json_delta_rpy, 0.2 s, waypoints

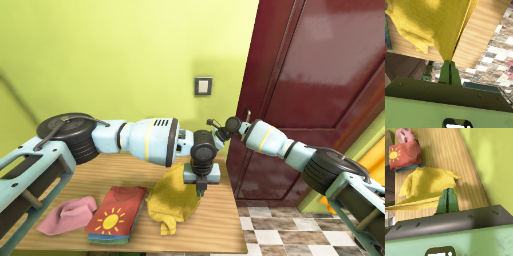R 581 -44 190, 7 69 -72, 100 -9 1, 3. L 355 -29 192, -5 0 -100, -1 -100 0, 3. Base. Head 0 33. Camera 96 0 635, 84 0 -55, 0 -100 0

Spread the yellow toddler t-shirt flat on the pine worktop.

{"right": {"position": {"x": 0.1, "y": -11.9, "z": -9.9}, "rotation": {"roll": -0.5, "pitch": 0.0, "yaw": 0.5}, "grip": 0.00}, "left": {"position": {"x": -1.0, "y": -11.9, "z": -11.0}, "rotation": {"roll": -0.5, "pitch": 0.0, "yaw": 0.0}, "grip": 0.00}, "base": {"forward": -0.1, "left": -0.2, "turn_left": 0.0}, "head": {"pan": -0.1, "tilt": 0.0}}
